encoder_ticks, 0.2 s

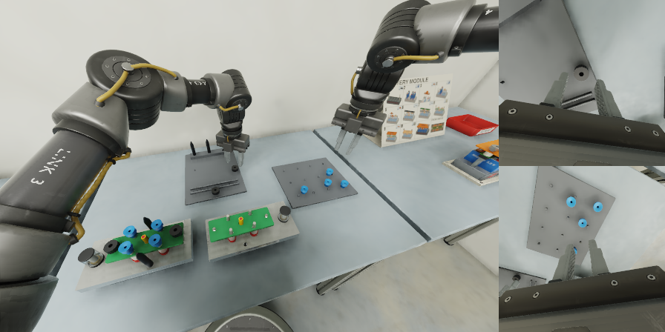R joints 132 27 -127 93 -73 35 8, 551 -280 1043, 0 0 -100, -63 -78 0, 24. L joints 109 -2 -121 62 -71 32 -47, 622 70 921, -1 0 -100, -35 -94 0, 44. Torso joints 651. Base. Head 1 43. Camera 134 1 1352, 73 1 -68, 2 -100 0
3548,2361,599,3110,1220,2448,2137,24,3291,2024,672,2753,1240,2412,1517,44,651,0,0,2048,2061,2537

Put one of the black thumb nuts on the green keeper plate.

3548,2361,598,3110,1220,2448,2137,24,3278,2028,675,2759,1249,2394,1528,44,651,0,0,2048,2059,2537
